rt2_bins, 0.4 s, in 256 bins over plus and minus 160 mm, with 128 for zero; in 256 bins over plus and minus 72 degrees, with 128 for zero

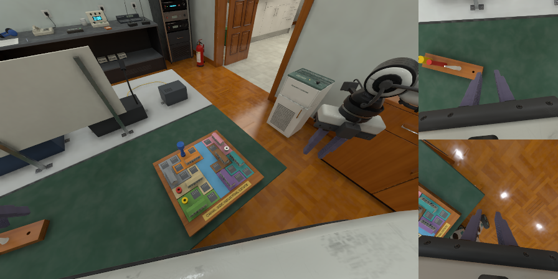R 349 -410 948, 0 0 -100, -54 -84 0, 34. L 307 489 927, 30 18 -94, 53 -85 1, 32. Base. Camera 145 -13 1343, 62 -11 -77, -17 -99 0

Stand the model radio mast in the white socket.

0 128 128 128 128 128 128 187 96 197 82 129 126 123 192 128 128 128
